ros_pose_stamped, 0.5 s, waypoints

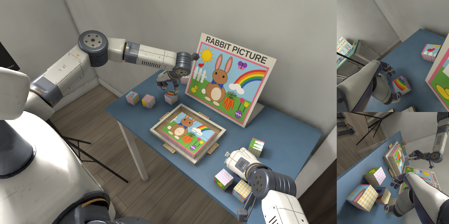R 496 -275 926, 53 -2 -85, 4 100 0, 53, tips 15 13 124, 24 81 125, 6 81 125, -10 40 66, -21 39 60. L 633 187 924, 0 0 -100, -1 -100 0, 53, tips 15 -13 124, 24 -81 125, 6 -81 125, -10 -40 66, -21 -39 59. Base. Camera 127 -376 1588, 44 52 -73, 69 -72 -10
right_pose: {position: {x: 0.4964, y: -0.2753, z: 0.9258}, orientation: {x: 0.018, y: 0.961, z: -0.006, w: 0.277}}
right_gripper: {position: 0.0535}
right_thumb: {thumb_x: 0.0146, thumb_y: 0.0126, thumb_z: 0.1242}
right_index: {index_x: 0.0239, index_y: 0.0812, index_z: 0.1253}
right_middle: {middle_x: 0.0061, middle_y: 0.0811, middle_z: 0.1253}
right_ring: {ring_x: -0.0099, ring_y: 0.0399, ring_z: 0.0658}
right_little: {little_x: -0.0215, little_y: 0.0391, little_z: 0.0597}
left_pose: {position: {x: 0.6326, y: 0.1873, z: 0.9236}, orientation: {x: 1.000, y: -0.003, z: -0.002, w: 0.001}}
left_gripper: {position: 0.0535}
left_thumb: {thumb_x: 0.0150, thumb_y: -0.0127, thumb_z: 0.1244}
left_index: {index_x: 0.0237, index_y: -0.0811, index_z: 0.1252}
left_middle: {middle_x: 0.0065, middle_y: -0.0812, middle_z: 0.1253}
left_ring: {ring_x: -0.0098, ring_y: -0.0402, ring_z: 0.0656}
left_little: {little_x: -0.0211, little_y: -0.0394, little_z: 0.0594}
base: {forward: 0.0000, left: 0.0000, turn_left: 0.000}

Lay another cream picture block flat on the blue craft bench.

right_pose: {position: {x: 0.5033, y: -0.2748, z: 0.8882}, orientation: {x: 0.014, y: 0.962, z: -0.007, w: 0.273}}
right_gripper: {position: 0.0531}
right_thumb: {thumb_x: 0.0147, thumb_y: 0.0123, thumb_z: 0.1243}
right_index: {index_x: 0.0239, index_y: 0.0806, index_z: 0.1254}
right_middle: {middle_x: 0.0060, middle_y: 0.0815, middle_z: 0.1253}
right_ring: {ring_x: -0.0099, ring_y: 0.0399, ring_z: 0.0657}
right_little: {little_x: -0.0213, little_y: 0.0391, little_z: 0.0598}
left_pose: {position: {x: 0.6331, y: 0.1863, z: 0.8945}, orientation: {x: 1.000, y: -0.003, z: 0.002, w: 0.000}}
left_gripper: {position: 0.0538}
left_thumb: {thumb_x: 0.0149, thumb_y: -0.0129, thumb_z: 0.1244}
left_index: {index_x: 0.0237, index_y: -0.0820, index_z: 0.1252}
left_middle: {middle_x: 0.0065, middle_y: -0.0820, middle_z: 0.1253}
left_ring: {ring_x: -0.0099, ring_y: -0.0404, ring_z: 0.0656}
left_little: {little_x: -0.0216, little_y: -0.0394, little_z: 0.0586}
